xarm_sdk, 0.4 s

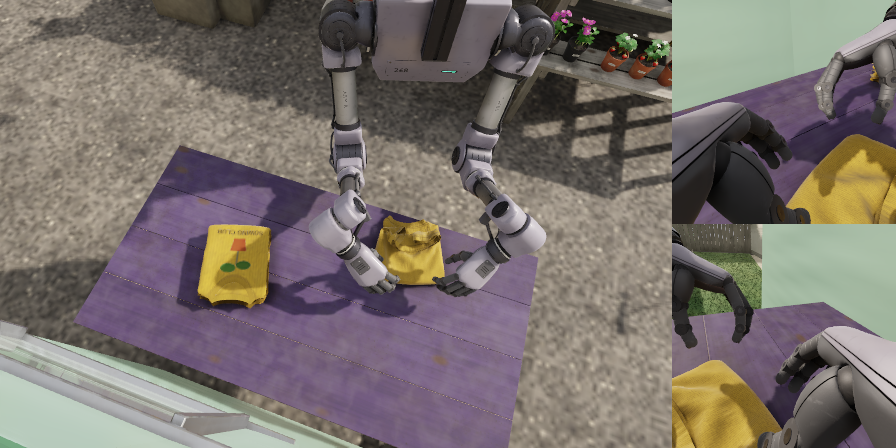R 537 -83 88, -21 46 -86, 87 50 6, 50, tips 15 14 124, 23 79 125, 5 80 125, -14 79 122, -35 80 110. L 537 66 89, -20 -46 -87, -87 50 -6, 50, tips 15 -14 124, 23 -79 125, 5 -79 125, -14 -80 122, -35 -80 109. Base. Camera 885 -218 1138, -41 0 -91, -3 100 1
right.set_servo_cartesian([536.5, -83.5, 88.4, 176.3, -30.2, 121.7])
right.set_gripper_position(443)
right.move_thumb(14.8, 14.3, 124.3)
right.move_index(23.4, 79.2, 125.2)
right.move_middle(5.0, 79.6, 125.2)
right.move_ring(-13.6, 79.1, 122.0)
right.move_little(-35.0, 79.9, 109.7)
left.set_servo_cartesian([536.7, 65.9, 88.5, -175.7, -29.7, -121.9])
left.set_gripper_position(440)
left.move_thumb(15.1, -14.3, 124.0)
left.move_index(23.4, -78.7, 125.1)
left.move_middle(5.0, -79.3, 125.1)
left.move_ring(-13.7, -79.6, 122.0)
left.move_little(-35.0, -80.1, 109.4)
base.move(0.0, 0.0, 0.0)

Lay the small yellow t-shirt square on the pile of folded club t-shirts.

right.set_servo_cartesian([542.0, -70.2, 52.2, 178.1, -34.2, 115.1])
right.set_gripper_position(445)
right.move_thumb(14.9, 14.1, 124.3)
right.move_index(23.6, 79.3, 125.2)
right.move_ring(-13.8, 79.3, 122.1)
right.move_little(-35.1, 80.0, 109.7)
left.set_servo_cartesian([541.0, 53.0, 51.7, -177.9, -34.0, -115.3])
left.set_gripper_position(443)
left.move_thumb(15.1, -14.1, 124.0)
left.move_index(23.6, -78.8, 125.1)
left.move_ring(-13.9, -79.8, 122.1)
left.move_little(-35.1, -80.3, 109.4)
base.move(0.0, 0.1, 0.0)
